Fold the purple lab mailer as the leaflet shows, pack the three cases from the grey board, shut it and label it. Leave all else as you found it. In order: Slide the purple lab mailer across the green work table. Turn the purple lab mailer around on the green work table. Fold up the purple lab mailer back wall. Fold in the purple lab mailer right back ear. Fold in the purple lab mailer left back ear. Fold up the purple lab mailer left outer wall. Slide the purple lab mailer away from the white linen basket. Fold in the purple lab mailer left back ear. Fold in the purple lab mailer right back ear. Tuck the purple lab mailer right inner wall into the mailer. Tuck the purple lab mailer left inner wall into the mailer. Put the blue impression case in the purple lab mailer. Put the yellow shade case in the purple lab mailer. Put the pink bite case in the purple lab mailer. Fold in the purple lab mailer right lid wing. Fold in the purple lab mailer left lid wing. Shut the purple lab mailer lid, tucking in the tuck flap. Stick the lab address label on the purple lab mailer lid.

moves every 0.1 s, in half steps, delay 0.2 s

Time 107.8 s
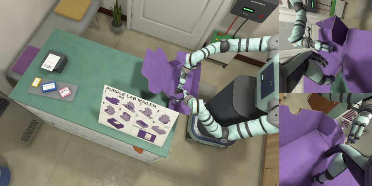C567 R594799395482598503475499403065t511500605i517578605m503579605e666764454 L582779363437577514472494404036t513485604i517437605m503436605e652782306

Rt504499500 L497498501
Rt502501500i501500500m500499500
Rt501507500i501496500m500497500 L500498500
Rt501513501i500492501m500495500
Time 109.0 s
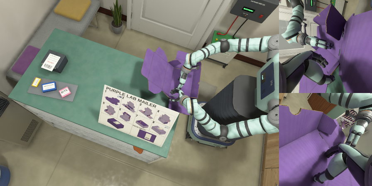C567 R594800395482598503476499403064t511501604i516578605m503577605e666764454 L575786366437577513472494404035t513484604i517437605m503437605e651782310

Rt502501501 L495502507498500493500t500491498i500505499m500504499
Rm500501500 L502496505499500491500t500500501i500499501m500501501
L504494506498500489500t500501500i500499500
L504492508498500489500t500493499i500505500m500503500
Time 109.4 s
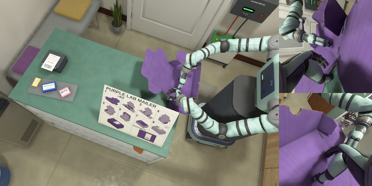C567 R594799395482598503476498403064t511501604i516578605m503577605e666764454 L574787367441580513472495404024t513477603i517441604m503440605e649780311

L502494505498500489500t500499500i500501500m500502500e489488513
Rt502503500i502498500 L502494505497500490500t500497501i500503501m500506500
Rt502505500i501497500m500499500 L502494507497500490500t500499501i500503501m500505500
L502496507497500490500m500505500
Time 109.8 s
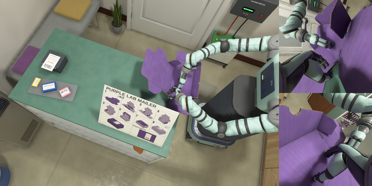C567 R594799395482598503476499403064t511501605i516578606m503578605e666764454 L575786369448585511472495404022t513476604i517442605m503442605e647777313

Rt502504500i501498500 L504494508499500491500t500495500i500506500m500505500
Rt502503501 L504496508499500491500t500495500i500507500m500505500
Rt502502501i501499501m500501500 L502496507497500490500t500495500m500505500
L502494507497500490500t500495500i500507500m500506500
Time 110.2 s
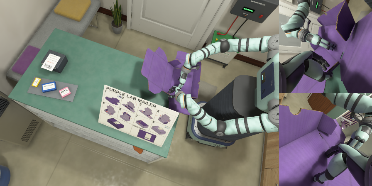C567 R594800395482598503476499403064t511501604i516578605m503577605e666764454 L576786370454588510471496404012t513473605i517448606m503449606e645775314

Rt502501500 L502496507499500491500t500495500i500507500m500505500
L502496505498500493500t499498500i500507500m500506500
Rt502503500i501498500 Lt500495498i500505498m500502499
Rt502502500 Lt502482493i499511495m500505497
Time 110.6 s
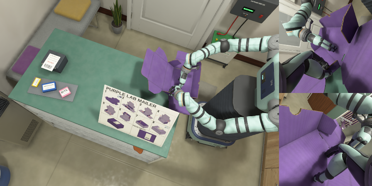C567 R594799395482598503476498403064t511501604i516578606m503578605e666764454 L576785372460591508471496404002t513470605i518456606m503455606e642772315

Ri501499500 Lt504470484i498518490m501508494
Rt502501500 Lt505467480i498521487m501510493
Lt504468481i498521487m501510494
Li497522487m499511494
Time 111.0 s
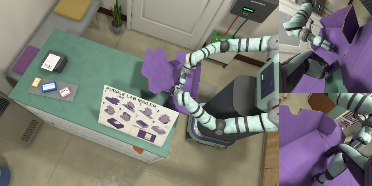C567 R594799395482598503476498403064t511501604i516578605m503578605e666764454 L576786372460591509471496404000t514466604i518456605m505456604e642772316

Ri501499500
Rt502500501 Li497522488
L507498505501492496500
L518500515505480491500
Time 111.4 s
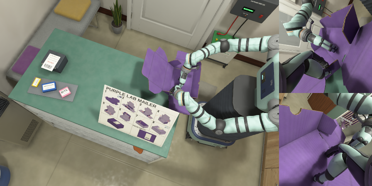C567 R594800395482598503476499403064t511501604i516578605m503578605e666764454 L576786372460591509471497404000t514466604i518457605m508456604e642772316

L525504518507472486500
L524506515506470483500
L521510512506470483500
L519512511506470483500
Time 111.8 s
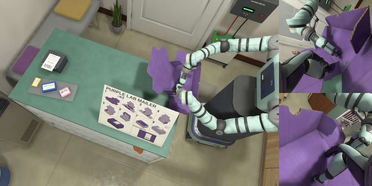C567 R594799394482598503476499403065t511500605i516578605m503578605e666764454 L581786375467594507490504401000t513466604i518457605m507456604e646776316

L519512511506470483500t506469482m497512494
L517514511505470485500e521520514
R502508505t502506500i501496501m500498500 L513516511505470487500
R505496510t502510500i501494501m500496500 L510516512504470489500
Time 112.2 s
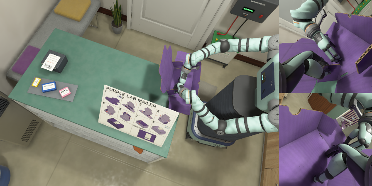C567 R594799395482598503476499403064t511501605i516578605m503578605e666764454 L585788377477597505517509402000t511465603i518457605m503455605e650780317

R509482516t503517500i501487501m500492500 L509518510503470491500t509470482m501512494e515514499
R514470520499502502500t502521498i501484499m500491499 L507520509505474493500e516514497
R518464526499506504500t501519497i500486498m500491499 L506520506504476495500e515512499
R523462532499508504500t500490500i501506499m500502500 L506518506503478497500i497523486m498513493e509508493
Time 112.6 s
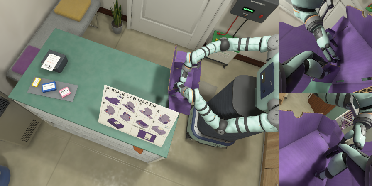C567 R596796398482598504475499403040t513516605i517567606m504571605e668763458 L587791380482598504535511407000t513465603i518456606m506455605e653784318

R515474523499506502500 L503514503501486498500e503504491
L500510500501496498500
R500498500
Lm500511494
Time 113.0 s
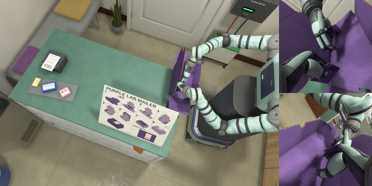C567 R599791402480598504471498404051t513508605i518572605m503572605e670763464 L588792381482598504545512412000t513465603i518456605m504456604e654785317

L501498498500500500500
hold
Lm503509495
hold
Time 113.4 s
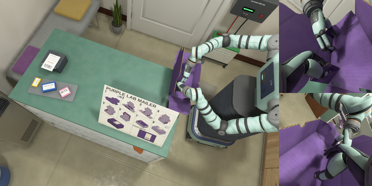C567 R598791402481598504471498404054t513506605i518573605m503573605e670763464 L587792381482598504545512412000t513465603i518456605m501456604e654785317

hold
Lm500512493
hold
R503496503t500503500i500496500m500497500
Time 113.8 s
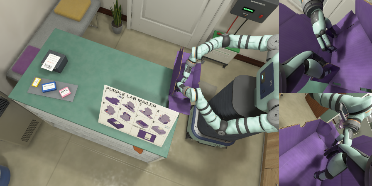C567 R598791402480598504471498404054t513506605i518573605m503573605e670763464 L587792381482598504545512412000t513465603i518456605m503455605e654785317

R510486514499504502500t500505500m500499500 L503506499t507471483m503510495
R517474523499506504500t500516499i499489500m500495500 L504512499499500497500
R520470528501508504500t500501500i500499500m500499500 L504514499499496497500
R519470530501508504500t500512499i500492500m500494500 L502516501501494498500
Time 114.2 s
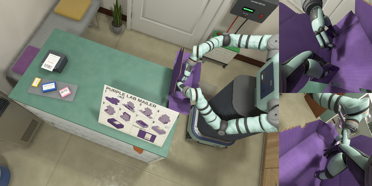C567 R600788405479598504469497405045t513511605i518568605m503571605e672762467 L588792381482598504545512412000t513465603i518456605m502456604e654785317

R518470532499508502500t500495500i500503500m500499500 L499518502501492496500
R517472530499508502500 L499520504501490496500t505470482i497523487m502511494
R509484516
R502494505 L500520500499498497500
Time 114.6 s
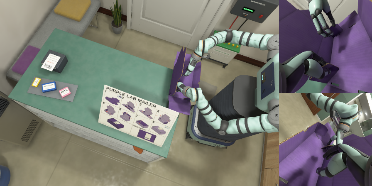C567 R604782412476597505463496407040t513514604i518566605m504568605e676761474 L588793381482598505550513415000t513465603i518456605m503456604e655785318

hold
hold
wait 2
R496498499
R496500501
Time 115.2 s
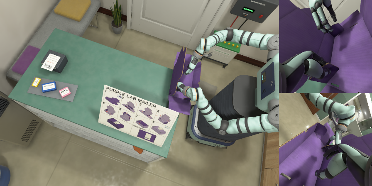C567 R605781413476597505462496407044t513511604i518568605m503568605e676760475 L587793381482598505551513415000t512465603i518456605m504455604e655785318

hold
R498498499
hold
R500498500
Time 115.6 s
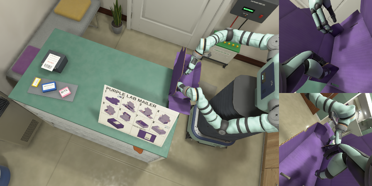C567 R604781413476597505462496407044t513511604i518568605m503568605e676760475 L587793381482598505551513415000t512465603i518456605m504455604e655785318

Re502518488
Re504544465
Re506556449
Re505556440
Re502552435
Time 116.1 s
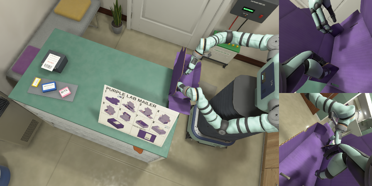C567 R604781413476597505463496407044t513511604i518568605m503568605e677768468 L587793381482598505551513415000t512465603i518456605m504455604e655785318

Re502538448
hold
hold
R503494522492512505500
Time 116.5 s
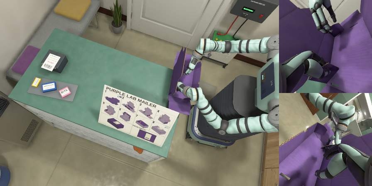C567 R604781412476597505463495407044t513511604i518568605m503568605e678776458 L587793381483598505551513415000t513465603i518456605m504455604e655786318

R507492545480522510500
R509492552477524511500e547534511
R506490553477526511500
R507490551477526511500
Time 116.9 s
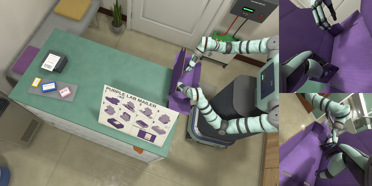C567 R605780419472596498453485413044t513511604i518568605m503568605e685781461 L587793381483598505551513415000t513465603i518456605m504455604e655786318

R508492550479526511500
R508492550479526511500
R503492550477524511500e538526490
R485492548480522510500e518516485
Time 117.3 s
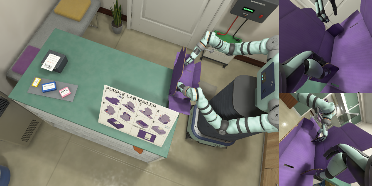C567 R606778430462592488439466428044t513511604i518568605m503568605e695787462 L587793381483598505551513415000t513465603i518456605m504455604e655785318

R468492542485518507500e496504488
R465496528492510505500
R470498513
R473498505
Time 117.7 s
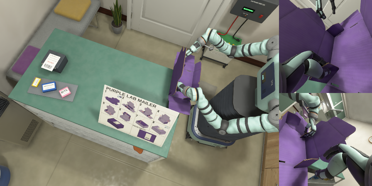C567 R602776439455587481432453444044t513511604i518568605m503568605e696789460 L587793381482598505551513415000t513465603i518456605m504455604e655785318

R473498503
R473500503
R474502501
R483502500
